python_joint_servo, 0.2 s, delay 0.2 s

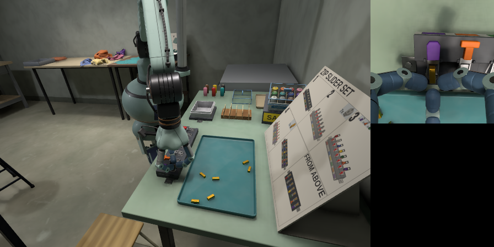R joints 22 42 100 4 32 -126, 460 -194 33, -1 -1 -100, -20 98 -1, 12, tips 0 -15 131, 14 8 132, -9 6 131. Torso joints 288. Base. Camera 878 -403 433, -75 46 -48, 56 82 -8
arm.servo_j([0.376, 0.727, 1.739, 0.065, 0.566, -2.205])
arm.gripper.move(0.012)
arm.move_thumb(0.000, -0.015, 0.131)
arm.move_index(0.014, 0.008, 0.132)
arm.move_middle(-0.009, 0.006, 0.131)
torso.move(0.288)
base.move(0.000, 0.000, 0.000)

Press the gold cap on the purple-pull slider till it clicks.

arm.servo_j([0.377, 0.719, 1.741, 0.065, 0.573, -2.204])
arm.gripper.move(0.015)
arm.move_thumb(0.000, -0.016, 0.132)
arm.move_index(0.013, 0.008, 0.132)
arm.move_middle(-0.013, 0.008, 0.132)
